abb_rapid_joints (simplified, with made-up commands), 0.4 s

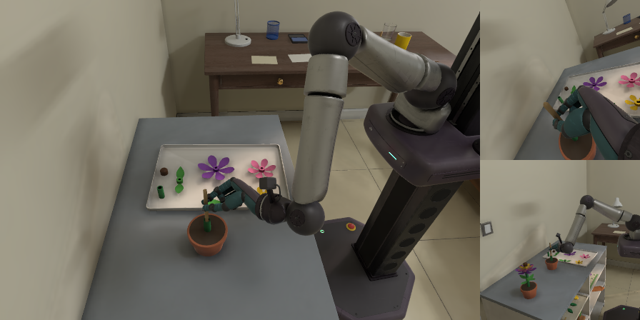R joints -8 65 34 92 67 -87 38, 648 126 967, 90 -6 -42, -7 -100 0, 0, tips 14 36 124, 16 54 126, 6 45 63, -10 43 56, -22 42 51. Torso joints 745. Base. Camera 672 592 1533, -15 -72 -68, -98 19 2
MoveAbsJ [-7.9,64.6,33.5,91.9,67.1,-87.5,37.6], v10, fine, tool0;
g_MoveTo 0.0;
Set_thumb [14.5,36.3,124.0];
Set_index [16.3,53.7,125.9];
Set_middle [6.3,44.7,63.0];
Set_ring [-9.8,42.5,55.9];
Set_little [-22.1,42.1,51.1];
Set_torso [745.4];
Set_base [0.0,0.0,0.0];

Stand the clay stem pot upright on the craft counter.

MoveAbsJ [-8.1,65.3,33.3,91.6,66.9,-87.5,37.9], v10, fine, tool0;
g_MoveTo 0.1;
Set_thumb [19.9,51.5,118.9];
Set_index [19.0,36.0,118.3];
Set_middle [6.3,44.2,63.2];
Set_ring [-9.9,42.0,56.4];
Set_little [-21.8,42.1,51.1];
